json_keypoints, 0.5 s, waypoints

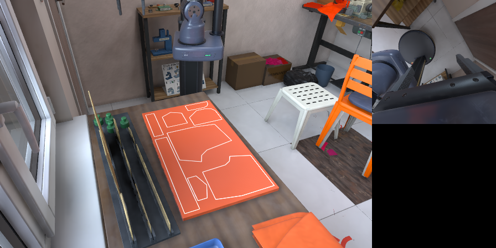R 112 -313 1082, 0 0 -100, 0 -100 0, 110. Base. Camera 1548 -18 1450, -79 -1 -61, -1 100 0
{"arm": {"points": [112.0, -313.2, 1201.5, 112.0, -248.2, 1081.5, 112.1, -378.2, 1081.5]}, "base": [0.0, 0.0, 0.000]}

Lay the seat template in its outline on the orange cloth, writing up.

{"arm": {"points": [112.4, -313.6, 1201.4, 112.4, -248.6, 1081.4, 112.4, -378.6, 1081.4]}, "base": [43.7, -143.9, 0.186]}
